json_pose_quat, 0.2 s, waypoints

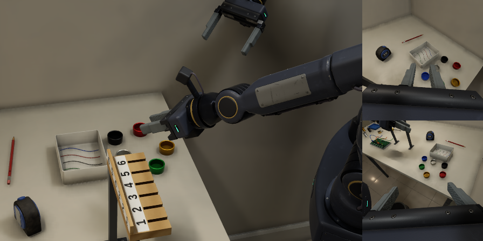R 491 -71 243, 17 78 -60, 97 -24 -4, 110. L 519 294 215, 82 -5 -57, -7 -100 -2, 30. Camera 103 1207 992, 28 -74 -60, -91 -41 7
{"right": {"position": [0.491, -0.071, 0.243], "rotation": [0.288, -0.709, -0.546, -0.340], "gripper": 0.110}, "left": {"position": [0.519, 0.294, 0.215], "rotation": [0.009, 0.885, -0.036, 0.464], "gripper": 0.030}}

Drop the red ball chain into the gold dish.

{"left": {"position": [0.540, 0.285, 0.203], "rotation": [0.006, 0.892, -0.033, 0.451]}}
